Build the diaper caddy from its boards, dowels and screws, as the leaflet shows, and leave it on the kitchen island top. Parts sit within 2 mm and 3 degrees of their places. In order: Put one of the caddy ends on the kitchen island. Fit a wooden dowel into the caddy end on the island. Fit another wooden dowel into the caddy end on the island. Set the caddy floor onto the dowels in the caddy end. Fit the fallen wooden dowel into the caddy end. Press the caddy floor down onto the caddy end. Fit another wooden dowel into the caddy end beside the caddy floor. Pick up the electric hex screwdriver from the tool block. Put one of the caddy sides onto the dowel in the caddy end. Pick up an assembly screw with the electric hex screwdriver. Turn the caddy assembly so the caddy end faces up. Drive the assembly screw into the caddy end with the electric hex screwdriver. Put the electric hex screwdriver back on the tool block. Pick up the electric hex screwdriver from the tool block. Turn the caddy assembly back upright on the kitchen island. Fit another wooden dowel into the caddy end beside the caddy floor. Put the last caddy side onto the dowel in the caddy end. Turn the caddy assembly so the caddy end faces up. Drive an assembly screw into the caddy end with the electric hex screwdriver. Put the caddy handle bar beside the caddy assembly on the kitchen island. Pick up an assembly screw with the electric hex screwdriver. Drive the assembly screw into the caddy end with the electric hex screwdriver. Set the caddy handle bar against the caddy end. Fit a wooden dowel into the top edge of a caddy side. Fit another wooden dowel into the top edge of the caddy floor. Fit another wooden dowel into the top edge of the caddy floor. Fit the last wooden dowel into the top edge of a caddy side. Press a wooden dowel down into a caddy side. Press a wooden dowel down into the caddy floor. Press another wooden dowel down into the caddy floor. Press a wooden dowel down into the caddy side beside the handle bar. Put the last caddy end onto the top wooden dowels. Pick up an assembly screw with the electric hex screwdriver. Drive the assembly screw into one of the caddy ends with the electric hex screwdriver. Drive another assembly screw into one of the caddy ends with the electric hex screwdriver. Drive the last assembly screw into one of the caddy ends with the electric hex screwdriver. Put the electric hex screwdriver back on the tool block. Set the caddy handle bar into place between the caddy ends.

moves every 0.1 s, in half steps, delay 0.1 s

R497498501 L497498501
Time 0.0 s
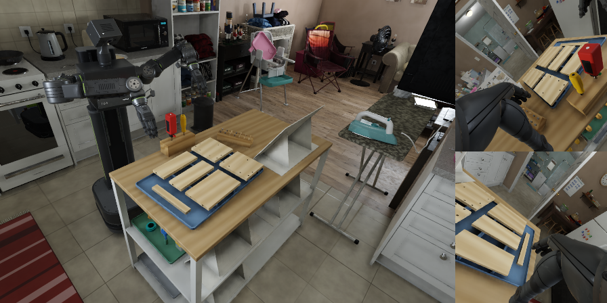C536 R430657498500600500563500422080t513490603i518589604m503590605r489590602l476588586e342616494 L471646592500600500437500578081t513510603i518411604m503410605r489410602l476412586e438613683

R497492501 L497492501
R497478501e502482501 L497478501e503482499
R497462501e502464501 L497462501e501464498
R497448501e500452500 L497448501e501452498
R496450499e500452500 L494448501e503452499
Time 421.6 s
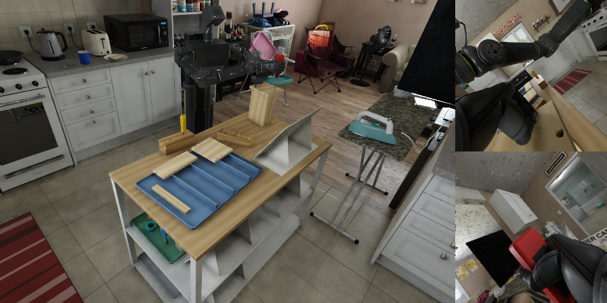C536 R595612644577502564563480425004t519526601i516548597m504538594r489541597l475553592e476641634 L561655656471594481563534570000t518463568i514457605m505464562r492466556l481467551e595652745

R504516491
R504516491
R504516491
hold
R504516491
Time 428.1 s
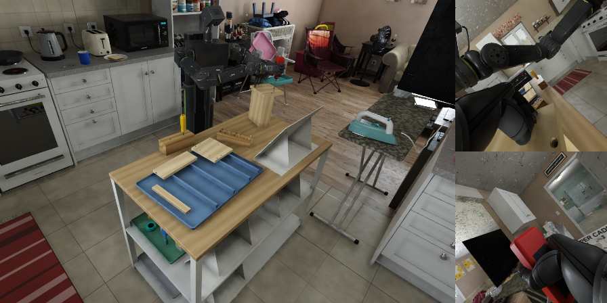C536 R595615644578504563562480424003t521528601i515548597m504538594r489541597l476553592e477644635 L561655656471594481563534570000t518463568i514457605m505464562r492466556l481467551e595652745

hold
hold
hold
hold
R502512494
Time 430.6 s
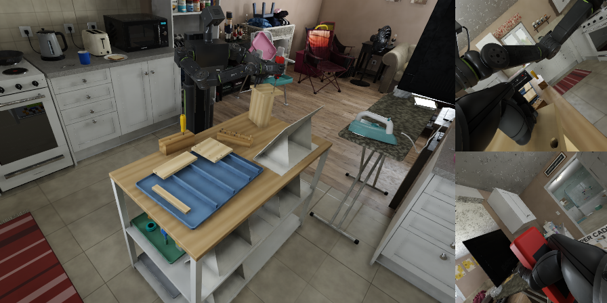C536 R595615644578504563562480424003t521528601i515548597m504538594r489541597l476553592e477644635 L561655656471594481563534570000t518463568i514457605m505464562r492466556l481467551e595652745

Li500501499
R503516492
Li500501499
hold
Li500501499
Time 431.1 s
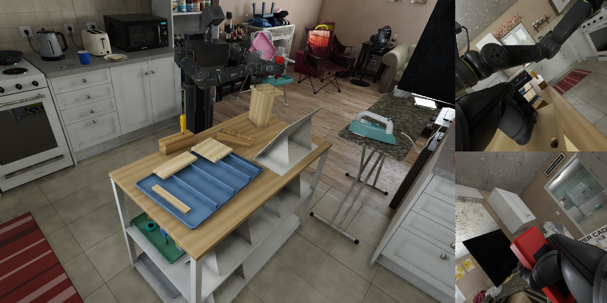C536 R595615644578504563562480424003t521528601i515548597m504538594r489541597l476553592e477644635 L561655656471594481563534570000t518463568i514457605m505464562r492466556l481467551e595652745

Li500501499
Li500500499
hold
hold
R502514501502492504500e493486493
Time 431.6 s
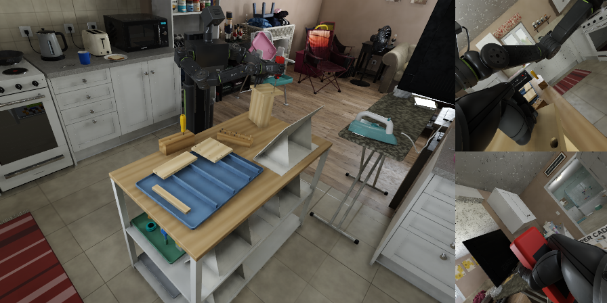C536 R595615644578504563562480424003t521528601i515548597m504538594r489541597l476553592e477644635 L561655656471594481563534570000t518463568i514457605m505464562r492466556l481467551e595652745

R501512498502486504500
R499506494503486502500
R499500487504488501500e492464490
R498492489e496478495
R499484494e498476496
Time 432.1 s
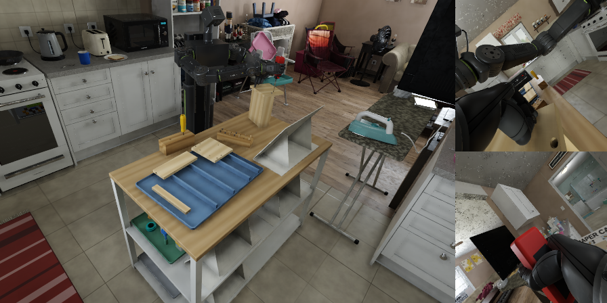C536 R595615644572504570569482430003t521528601i515549597m504538594r489541597l475552592e476636632 L561655656470594481563534569000t518463568i514457605m505464562r492466556l481467551e595652745

R498474496e502474497
R498470499e499472497
R500478500e501480498 Le501498503
R500488500e500490500
Re504496501
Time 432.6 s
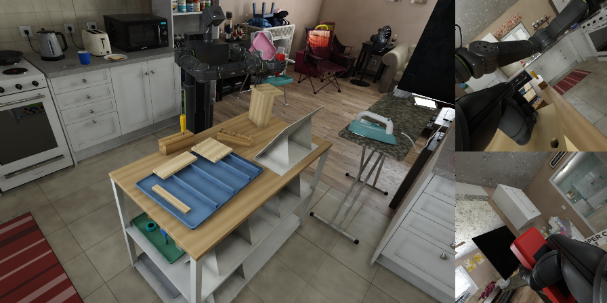C536 R595610644571503570569482430003t520528601i515549597m504538594r489541597l475552592e475632632 L561655656470594481563534569000t518463568i514458605m505464562r492466556l481467551e595651746

hold
Li499499500
hold
hold
hold
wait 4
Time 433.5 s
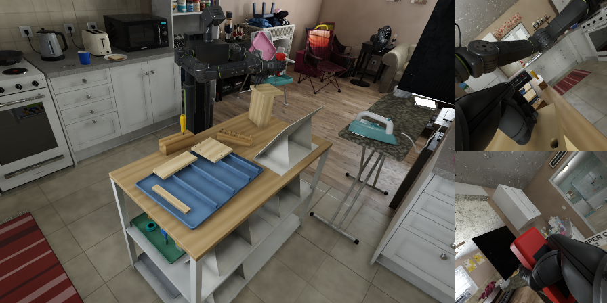C536 R595610644571503570569482430003t520528601i515549597m504538594r489541597l475552592e476632632 L561655656470594481563534569000t518463568i514458605m505464562r492466556l481467551e595651746

L499506497
L499490497
L501466498i499499500
L502442501e507466486
L500436507i499498501e508462491
L499448509i500499501e508464496
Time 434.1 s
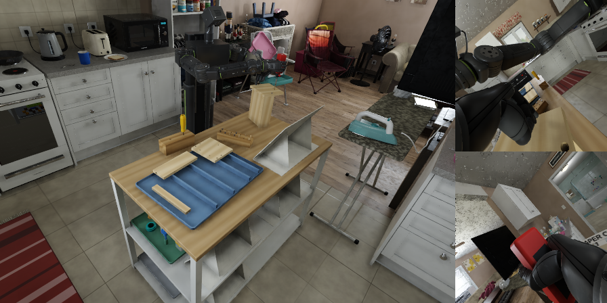C536 R596610644571503570569482430003t520528601i515549597m504538594r489541597l475552592e475631632 L562648655471594482563533570000t518463568i514460605m505464562r492466556l481467551e596646744

L498470506i500501500e506476499
Li500501500e502488497
L500496500
hold
hold
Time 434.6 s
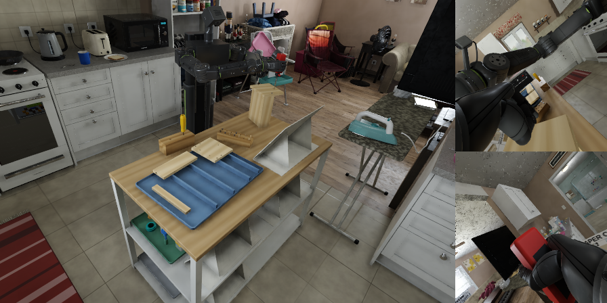C536 R596610644571503570569482430003t520528601i515549597m504538594r489541597l475552592e475631632 L562644656471594482563533570000t518463568i514460605m505464562r492466556l481467551e597643744

hold
Lt499500506i499492502m500500503r500500501
Lt498507524i499476504m499498517r500501511l500502504
Lt496527536i501463503m498481536r499492532l500501521
Lt496543530i502459499m498454539r497462545l497479539
Lt497540515i504470496m499454526r497448535l495449533
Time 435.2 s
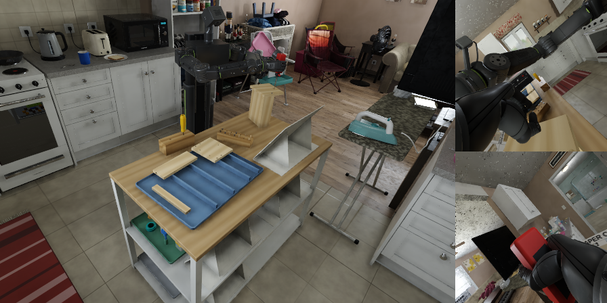C536 R595610644571503570569482430003t520528601i515549597m504538594r489541597l475552592e475631632 L562644656471594482563533570033t514484603i515428608m504448597r491460587l481468572e597643744

Lt499526501m500464508r499455516l495446515
Lt499511498m500483500r500474501l498466499
Lm500492499r501489499l500486494
Lr500494499l500494497
hold
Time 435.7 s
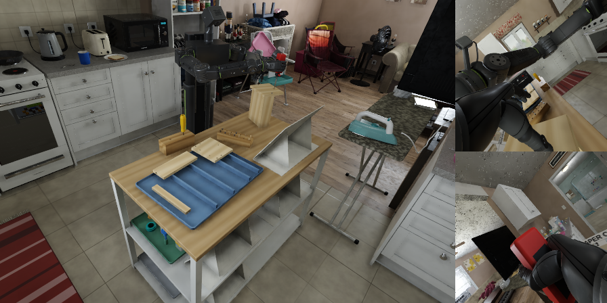C536 R595610644571503570569482430003t520528601i515549597m504538594r489541597l475552592e475631632 L562644656471594482563533570081t513510603i517411604m503411605r490411603l477414587e597643744

hold
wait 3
L494502501508490496500t500493501i500503501m500504500r500503500l500502501
L494504501518476491500t500492501i500505501m500505500r500505500l500503502
L501504506525456488500m500506500
L509504508529442486500i500505500m500506500r500504500
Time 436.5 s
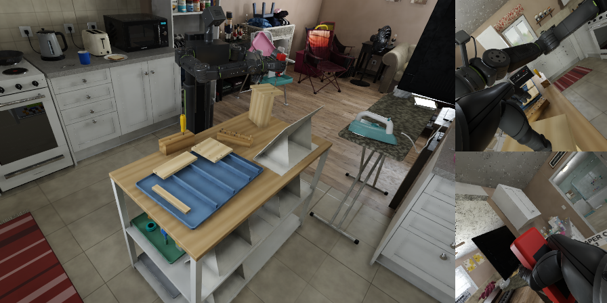C536 R596610644571503570569482430003t520528601i515549597m504538594r489541597l475552592e475631632 L562645656476596487556524579075t513503604i517416605m503415605r489414602l476415587e597641745

L518504513527432485500t500494501i500503501m500502501r500504500l500504502e508450520
L524502514525426485500t500484501i500508501m500504500r500504500e509438526
L527504517522424486500t500501500i500502500m500501500e507426525
L526506518520424485500e502426518
L530506520519424486500t500509499e499430512
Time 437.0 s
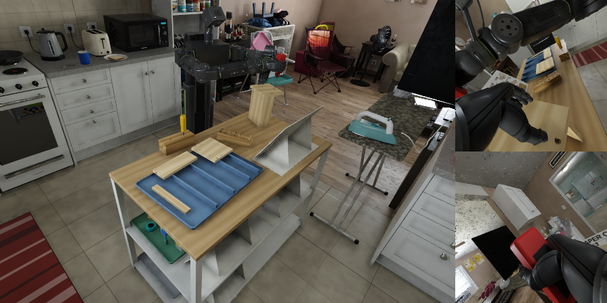C536 R595610644571503570569482430003t520528601i515549597m504538594r489541597l475552592e475632632 L568647659491600497508503600065t512498605i517421606m503419605r489419602l476418589e599628750

L531508522515426486500e495430507
L530504520509434487500e495442507
L529502518502444490500e494450508
L521498515497458493500e494464508
L515496510496472495500e495474507
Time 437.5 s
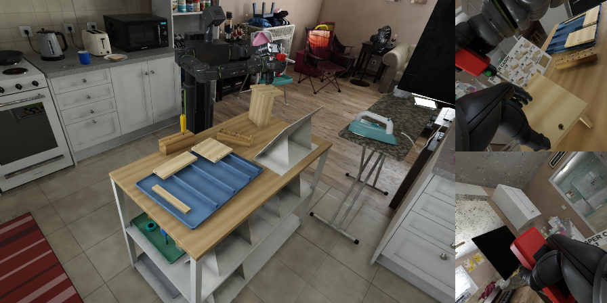C536 R595610644571503570569482430003t520528601i515549597m504538594r489541597l475552592e475632632 L576648663499600501462499592070t512502604i517420605m503419605r489419602l476418589e598616753

L507496507497484498500
hold
hold
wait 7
R491496496
R485496490
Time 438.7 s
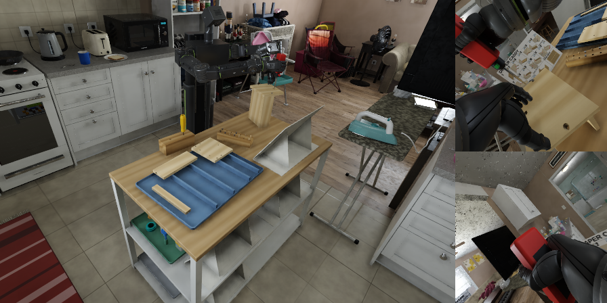C536 R595610644571503570569482430003t520528601i515549597m504538594r489541597l475552592e475632632 L577648664500600500456500590070t512502604i517420605m503419605r489419602l476418589e598614754

R478496480
R473498476499500497500
R474502477
R480504484
R488508492
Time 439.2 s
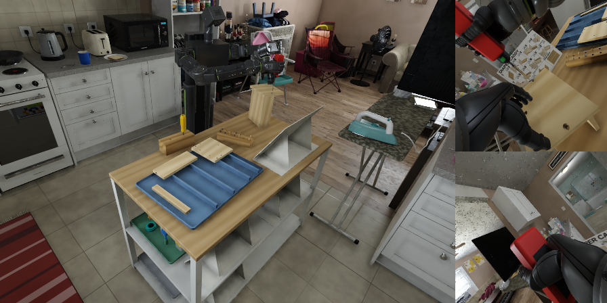C536 R591611639572503570569481430003t520528601i515549597m504538594r489541597l475552592e472636630 L577648664500600500456500590070t512502604i517420605m503419605r489419602l476418589e598614754

R493506500
hold
hold
R494498501500500500500
hold
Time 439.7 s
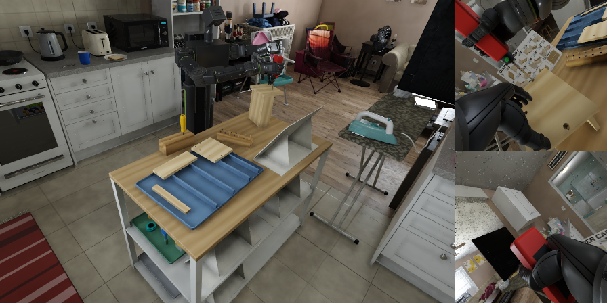C536 R591612638571502570569481430003t520528601i515549597m504538594r489541597l475552592e472638630 L577648664500600500456500590070t512502604i517420605m503419605r489419602l476418589e598614754

hold
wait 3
R495494504
R493494507
R493494507500500500500
hold
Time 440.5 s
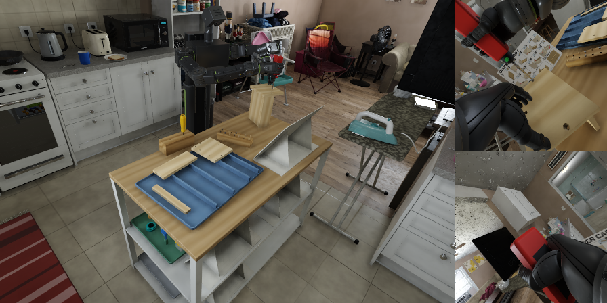C536 R591612639571502570569481430003t520528601i515549597m504538594r489541597l475552592e472637630 L577648664500600500456500590070t512502604i517420605m503419605r489419602l476418589e598614754

hold
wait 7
R493498503498500499500
R493500503
R493500503498500496500
hold
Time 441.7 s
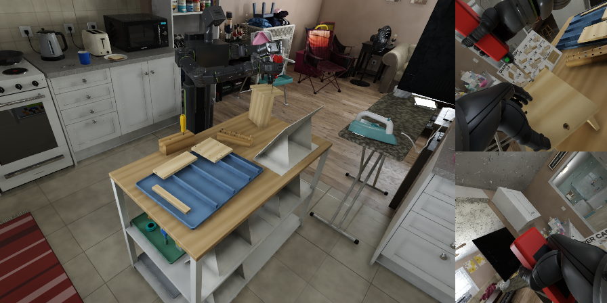C536 R590612639571501570569480430003t520528601i515549597m504538594r489541597l475552592e472638630 L577648664500600500456500590070t512502604i517420605m503419605r489419602l476418589e598614754

R495498504
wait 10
R496498502
R496498502499500502500
R496500502
R496502502
